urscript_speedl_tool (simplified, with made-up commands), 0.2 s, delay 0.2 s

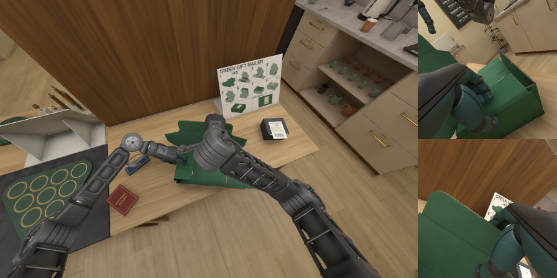R 10 446 285, 3 97 25, 8 -25 96, 60, tips 15 9 124, 21 85 125, 4 84 125, -12 85 122. L -145 633 234, 28 96 -1, -96 28 8, 31, tips 15 -24 124, 24 -71 126, 7 -71 125, -10 -41 66. Base. Head 0 60. Camera 1505, 0 87 50, 100 0 0

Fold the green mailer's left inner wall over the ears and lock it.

right: speedl(in_tool([0.000, 0.000, 0.000, 0.00, 0.00, 0.00]), a=5)
right: rq_move(96)
right: set_thumb([0.000, 0.000, 0.000])
right: set_index([0.000, 0.000, 0.000])
right: set_middle([0.000, 0.000, 0.000])
right: set_ring([0.000, 0.000, 0.000])
left: speedl(in_tool([-0.001, 0.004, 0.014, 0.00, 0.00, 0.00]), a=5)
left: rq_move(207)
left: set_thumb([0.000, 0.000, 0.000])
left: set_index([-0.001, 0.005, -0.001])
left: set_middle([0.000, 0.000, 0.000])
left: set_ring([0.000, 0.000, 0.000])
set_base([0.000, 0.000, 0.00])
set_head([0.00, 0.00])
